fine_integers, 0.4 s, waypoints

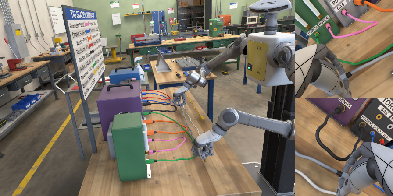R 561 -184 28, -1 0 -100, 100 -4 -1, 3, tips 17 36 122, 19 64 122, 7 47 70, -11 45 62. L 570 425 28, 0 0 -100, -100 3 0, 4, tips 17 -36 122, 19 -65 122, 7 -47 71, -11 -45 63. Base. Camera 811 1215 650, -1 -93 -36, -99 5 -9
56086,-18392,2780,-22612,-21735,49,298,1732,3633,12232,1879,6405,12219,695,4698,6993,-1071,4480,6192,57018,42451,2761,-21857,22549,30,351,1732,-3629,12217,1923,-6482,12166,670,-4720,7117,-1073,-4451,6289,0,0,0

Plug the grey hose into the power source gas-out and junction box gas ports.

56157,-18369,3058,-22610,-21738,66,0,1932,5633,11432,2252,4721,11432,695,4797,6789,-1072,4716,6018,57056,42472,3029,-21865,22565,37,0,1931,-5527,11428,2168,-5007,11410,670,-4820,6817,-1075,-4710,6019,2,-5,-3
